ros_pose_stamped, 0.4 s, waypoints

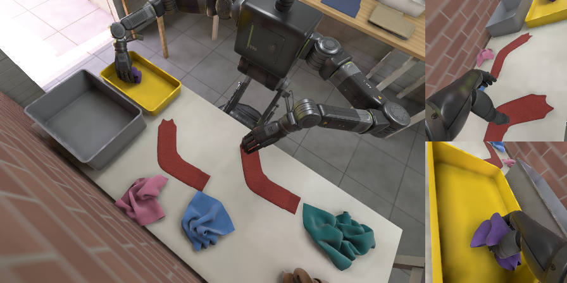R 428 -526 20, 0 0 -100, 70 72 0, 24, tips 15 27 124, 21 67 125, 4 66 125, -12 66 122, -28 68 109. L 426 208 183, 0 0 -100, -77 64 0, 89, tips 15 5 124, 21 -99 125, 3 -99 125, -12 -99 122, -27 -99 105. Base. Camera 828 231 892, -38 -20 -90, -59 80 7
right_pose: {position: {x: 0.4281, y: -0.5260, z: 0.0204}, orientation: {x: -0.376, y: -0.927, z: 0.000, w: 0.000}}
right_gripper: {position: 0.0244}
right_thumb: {thumb_x: 0.0155, thumb_y: 0.0271, thumb_z: 0.1245}
right_index: {index_x: 0.0210, index_y: 0.0672, index_z: 0.1252}
right_middle: {middle_x: 0.0040, middle_y: 0.0657, middle_z: 0.1253}
right_ring: {ring_x: -0.0124, ring_y: 0.0663, ring_z: 0.1215}
right_little: {little_x: -0.0277, little_y: 0.0681, little_z: 0.1093}
left_pose: {position: {x: 0.4255, y: 0.2085, z: 0.1827}, orientation: {x: 0.423, y: -0.906, z: 0.000, w: 0.000}}
left_gripper: {position: 0.0895}
left_thumb: {thumb_x: 0.0146, thumb_y: 0.0054, thumb_z: 0.1240}
left_index: {index_x: 0.0208, index_y: -0.0993, index_z: 0.1252}
left_middle: {middle_x: 0.0035, middle_y: -0.0989, middle_z: 0.1251}
left_ring: {ring_x: -0.0123, ring_y: -0.0992, ring_z: 0.1221}
left_little: {little_x: -0.0273, little_y: -0.0990, little_z: 0.1052}
base: {forward: 0.0000, left: 0.0000, turn_left: 0.000}

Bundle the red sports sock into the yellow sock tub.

right_pose: {position: {x: 0.4282, y: -0.5260, z: 0.0203}, orientation: {x: -0.376, y: -0.927, z: 0.001, w: 0.000}}
right_gripper: {position: 0.0372}
right_thumb: {thumb_x: 0.0152, thumb_y: 0.0204, thumb_z: 0.1245}
right_index: {index_x: 0.0210, index_y: 0.0732, index_z: 0.1253}
right_middle: {middle_x: 0.0039, middle_y: 0.0734, middle_z: 0.1253}
right_ring: {ring_x: -0.0124, ring_y: 0.0741, ring_z: 0.1217}
right_little: {little_x: -0.0275, little_y: 0.0760, little_z: 0.1093}
left_pose: {position: {x: 0.4255, y: 0.2085, z: 0.1827}, orientation: {x: 0.423, y: -0.906, z: 0.001, w: 0.001}}
left_gripper: {position: 0.0893}
left_thumb: {thumb_x: 0.0147, thumb_y: 0.0052, thumb_z: 0.1241}
left_index: {index_x: 0.0205, index_y: -0.0990, index_z: 0.1252}
left_middle: {middle_x: 0.0035, middle_y: -0.0991, middle_z: 0.1251}
left_little: {little_x: -0.0274, little_y: -0.0997, little_z: 0.1048}
base: {forward: 0.0000, left: -0.0002, turn_left: 0.000}
